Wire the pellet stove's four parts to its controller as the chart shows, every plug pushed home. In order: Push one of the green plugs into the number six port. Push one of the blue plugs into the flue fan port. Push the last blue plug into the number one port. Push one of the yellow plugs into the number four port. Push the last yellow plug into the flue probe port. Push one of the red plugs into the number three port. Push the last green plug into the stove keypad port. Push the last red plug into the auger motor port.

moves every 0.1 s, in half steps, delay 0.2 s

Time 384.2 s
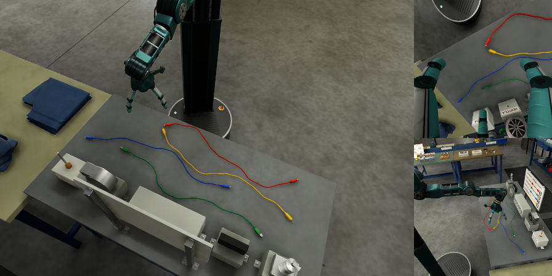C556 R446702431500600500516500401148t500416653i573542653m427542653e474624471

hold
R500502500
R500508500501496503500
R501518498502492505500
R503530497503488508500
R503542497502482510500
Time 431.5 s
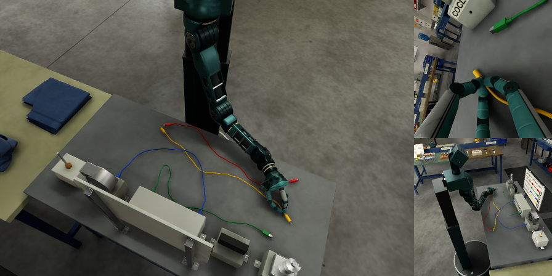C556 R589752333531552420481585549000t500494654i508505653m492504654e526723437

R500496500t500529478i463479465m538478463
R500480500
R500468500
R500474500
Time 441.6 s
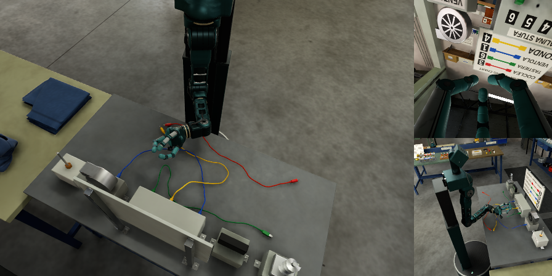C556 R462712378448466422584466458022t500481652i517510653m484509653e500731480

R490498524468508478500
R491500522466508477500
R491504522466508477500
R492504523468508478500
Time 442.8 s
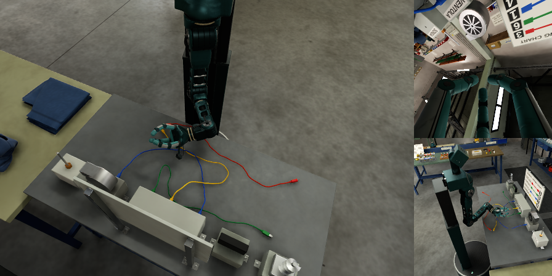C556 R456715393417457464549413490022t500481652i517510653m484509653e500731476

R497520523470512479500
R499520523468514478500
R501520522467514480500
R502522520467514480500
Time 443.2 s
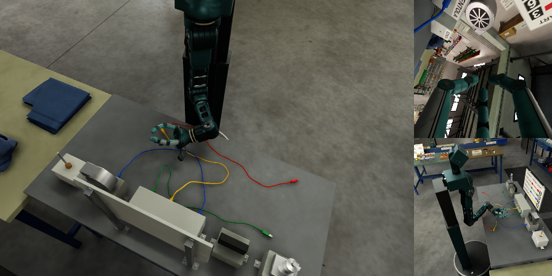C556 R455719398409464480536407507022t500481652i517510653m484509653e500732474

R502522520469514480500
R503522523469516480500
R503522523469516480500
R504520521469516480500
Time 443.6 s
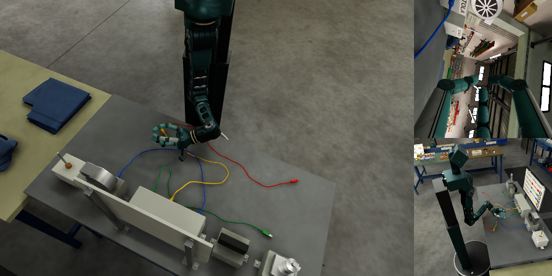C556 R456724403403475497524406525022t500481652i517510653m484509653e500732472

R507520520469516480500
R507520518469516480500
R507520518469516480500
R507520518468518482500
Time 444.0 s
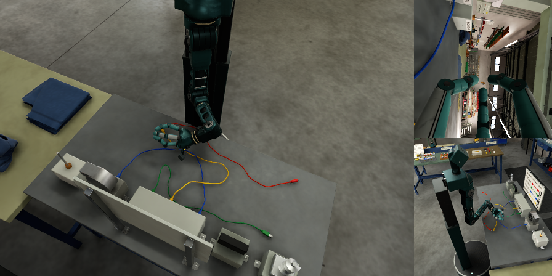C556 R457729408401490512515411543022t500481652i517510653m484509653e500732471

R509520519468518482500
R509520519469518480500
R509520519469518480500
R510520517469518480500
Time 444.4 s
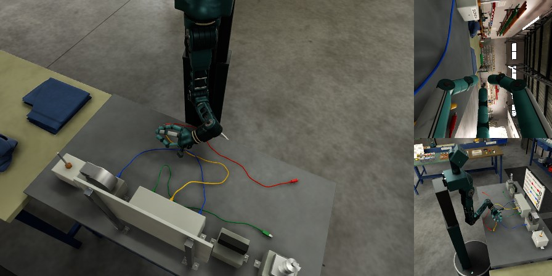C556 R459734412403507525510421560022t500481652i517510653m484509653e500732471

R510520517469518480500
R510520517469518480500
R510520517470520483500
R511520515470520483500
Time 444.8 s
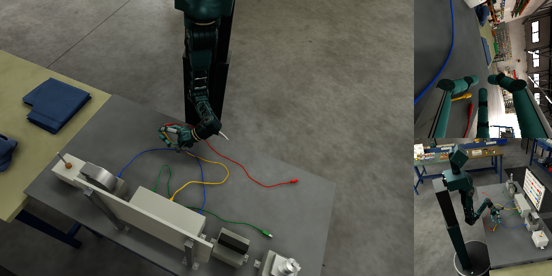C556 R461738416409527533508435575022t500481652i517510653m484509653e500732472

R511518515473518482500
R511516515475516483500
R509514515479514487500
R506512511484512491500
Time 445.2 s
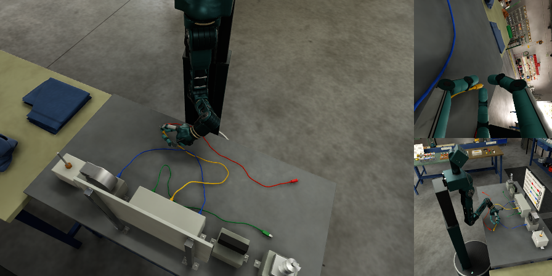C556 R463743419419545537512450586022t500481652i517510653m484509653e500732474

R504506506492506494500
hold
hold
R500500500500500500500
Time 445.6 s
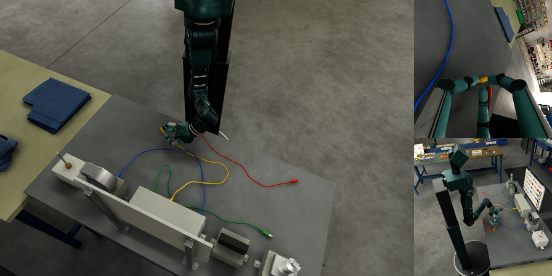C556 R465745421424553538515457589022t500481652i517510653m484509653e500731475

R499502502
R494510504
R490518504
R490522504
R491520505
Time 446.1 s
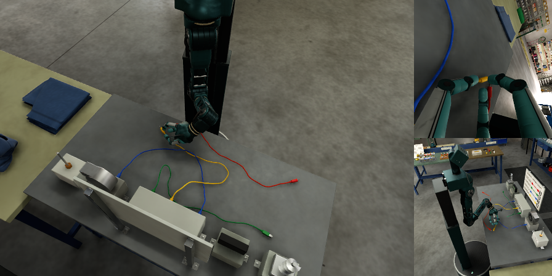C556 R464746422424553538515457589022t500481652i517510653m484509653e500731477

R494520504
R495518502t500503500i497498500m503498500
R497514501500502500500t500505500i495497500m505497500
R500510500t500505500
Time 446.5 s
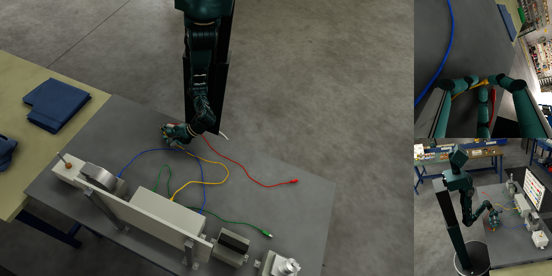C556 R462751423424553538515457589021t500481652i517510653m484509653e500731479

R500508500t500505500i495497500m505497500
R500510500t500504500i495497500m504498500
R500510500t500504500m504498500
R500510500t500504501i495497500m504498501
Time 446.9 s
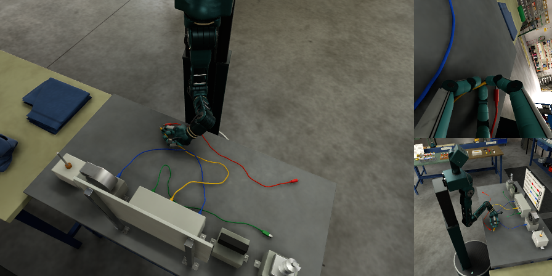C556 R462752423424553538516458589008t500488652i512507653m490506652e500731479

R498510499i495497499m504498500
R498512499t500499500i495497500m499500500
Ri494497499
Ri494496499
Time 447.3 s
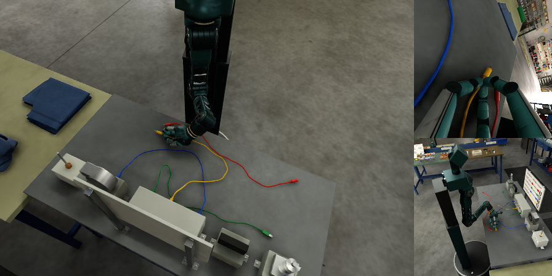C556 R462752423424553538516458589001t500491653i507504653m492504653e500731479

Rt500506497i491495494m508496496
R498510499t500517491i478487482m521488485
R498502499t500526483i468482468m532481472
R498494499t500529480i466480465m535480467
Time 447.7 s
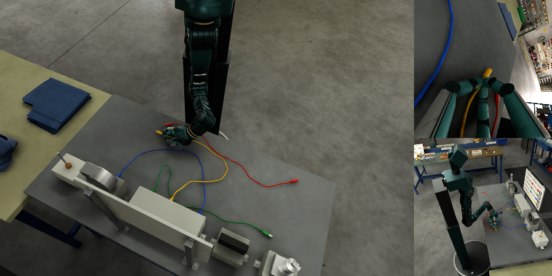C556 R462753423424553539516457589000t500491652i504502653m492504652e500731479

R498480499
R500468500t500527482i469482470m533481471
R502474501t500521487i475485478m527485479
Rt500515492i482489486m520488487
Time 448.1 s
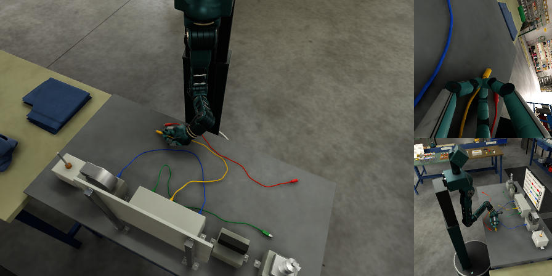C556 R462750423425553538515457589000t500492652i503502652m493504652e500731479

Rt500514493i483490488m518490488
hold
hold
Ri483490487
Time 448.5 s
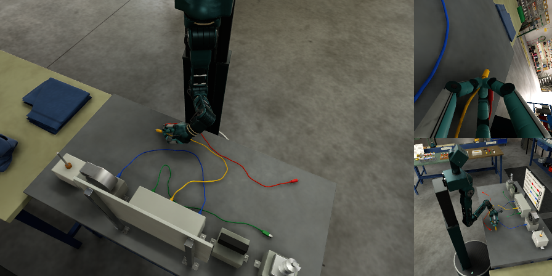C556 R462748423425553538515457589000t500492652i504502652m493504652e500731478

R494496498500496500500
R483488493500492500500
R471484488501486498500
R460488481502480496500
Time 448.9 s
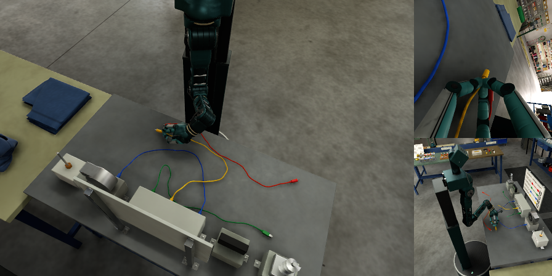C556 R461747422424553537514457589000t500492652i504502652m493504652e500731478

R449492476503474497500
R438492472503468499500
R430492470503464499500
R425492468503460499500t500517490i480488483m522487484
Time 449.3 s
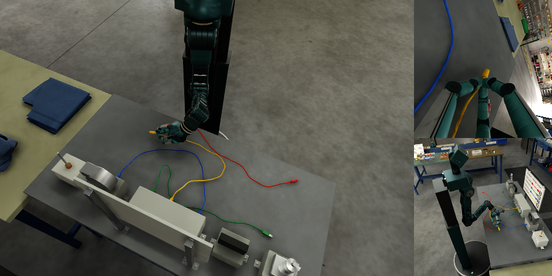C556 R452745418420554527500456590000t500492652i504502652m493504652e503731479

R425492468502458501500t500520488i476486480m525485481
R425494468501458503500t500523486i473485476m528484477
R426496471501458503500t500525483i471483472m531482473
R427498473499458502500t500521487i476486479m526485479
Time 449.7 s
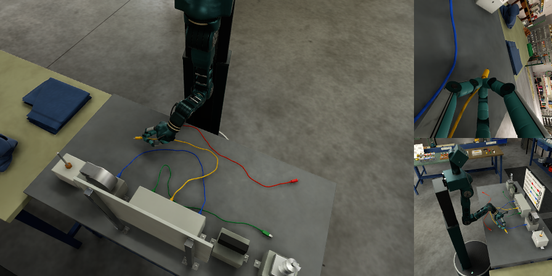C556 R437743411416554505475454586000t500492652i503502652m493504652e508731477

R428498474497458503500t500515492i482490487m519489487
R430502477496458505500t500514493i483490488m518490488
R429502478496458505500
R429504483496458505500t500514492
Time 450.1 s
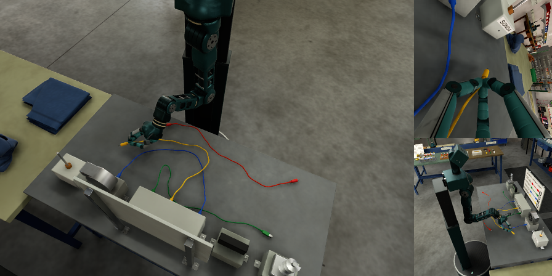C556 R422743405417553480453455576000t500492652i503502652m493504652e506732469

R432504486496460505500
R435504490496460505500
R436504492496460505500
R437504495493460506500
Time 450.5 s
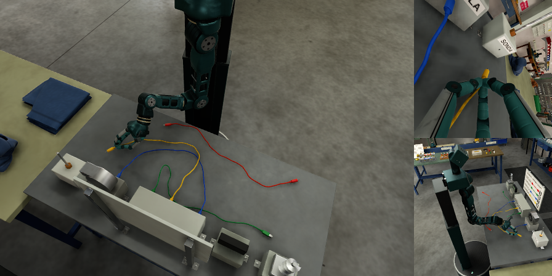C556 R408744401425549456435455561000t500491652i504502652m493504652e494732462

R440504498493460506500
R442502499493460506500
R445500501494462504500
R452500499495468502500
